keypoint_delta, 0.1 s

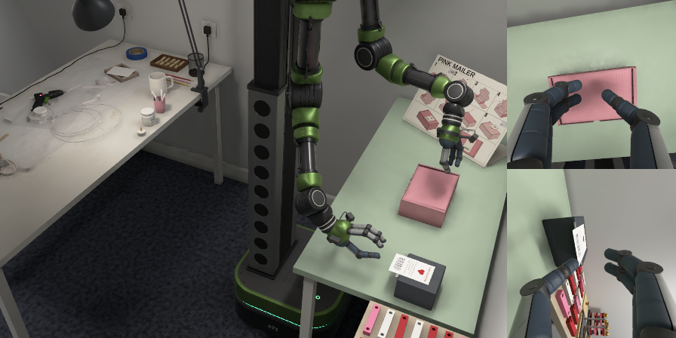R 356 1142 1127, 87 8 -48, 7 -100 -3, 37, tips 0 -28 146, 12 27 147, -12 26 147. L 644 1075 1437, 20 97 -11, -64 5 -77, 29, tips 0 24 146, 12 -22 147, -12 -22 147. Base. Camera 2052, 0 60 80, 100 0 0

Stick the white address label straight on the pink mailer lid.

R504507500500493501499510500t500506500i500494500m500494500 L500500500497500496503500503t500500500i500500500m500500500 B500500500
